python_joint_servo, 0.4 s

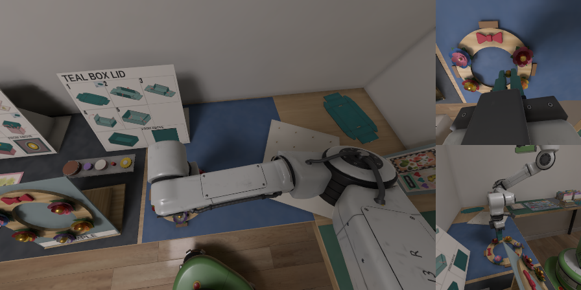R joints 0 64 -108 125 59 -91 85, 525 354 68, 0 0 -100, 70 -72 0, 13. Torso joints 479. Base. Head 29 66. Camera 495 224 575, 36 20 -91, 48 -88 0
arm.servo_j([-0.009, 1.119, -1.886, 2.180, 1.030, -1.594, 1.484])
arm.gripper.move(0.013)
torso.move(0.479)
base.move(0.000, 0.000, 0.000)
head.move(0.498, 1.148)

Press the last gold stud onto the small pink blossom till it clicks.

arm.servo_j([-0.284, 1.108, -1.776, 1.963, 1.066, -1.571, 1.522])
arm.gripper.move(0.000)
